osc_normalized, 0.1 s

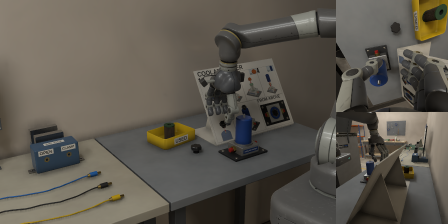R 569 -149 146, 16 -8 -98, 91 -36 18, 52, tips 0 -38 176, 30 38 178, 0 37 178, -30 38 178. Camera -318 885 607, 72 -62 -31, -66 -75 -3

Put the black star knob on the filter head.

[0.054, 0.059, -0.024, -0.036, 0.056, 0.275, 0.29, 0.000, 0.000, 0.000, 0.000, 0.000, 0.000, 0.000, 0.000, 0.000, 0.000, 0.000, 0.000]
